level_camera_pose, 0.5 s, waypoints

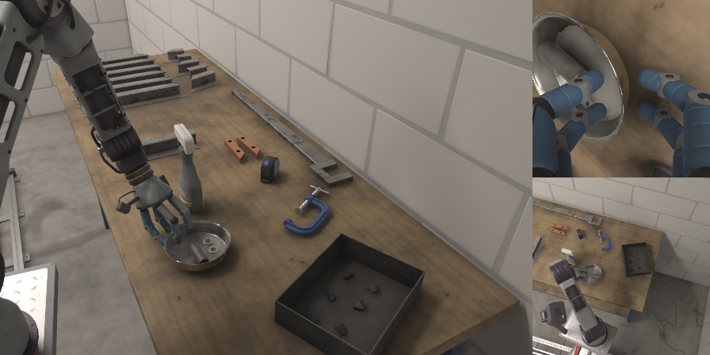R -210 692 809, 45 85 -27, -73 52 44, 31, tips 18 -24 147, 18 24 147, -18 24 147, -18 -24 146. Base. Camera 1623, 0 55 84, 100 0 0
R448673452545585473427552544031t500500500i500500500m500500500r500500500 B500500500

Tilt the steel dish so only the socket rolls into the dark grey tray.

R448673452545585473427552544012t500509500i500490500m500490500r500509500
